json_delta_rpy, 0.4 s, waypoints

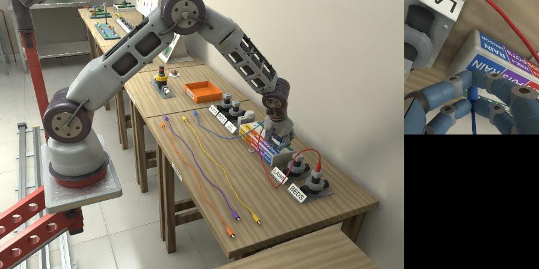R 935 -89 939, 35 22 -91, -54 84 -1, 0, tips 18 -4 145, 18 5 145, -18 9 146, -18 -8 146. Base. Camera 240 -952 1602, 35 78 -51, 92 -40 2

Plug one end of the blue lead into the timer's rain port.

{"arm": {"position": {"x": -1.1, "y": 0.3, "z": -21.4}, "rotation": {"roll": -0.1, "pitch": 0.6, "yaw": 0.0}, "thumb": {"thumb_x": 0.0, "thumb_y": 32.4, "thumb_z": -24.7}, "index": {"index_x": 0.0, "index_y": -44.9, "index_z": -39.8}, "middle": {"middle_x": 0.0, "middle_y": -47.1, "middle_z": -40.1}, "ring": {"ring_x": 0.0, "ring_y": 46.8, "ring_z": -40.0}}, "base": {"forward": 0.0, "left": 0.2, "turn_left": 0.0}}
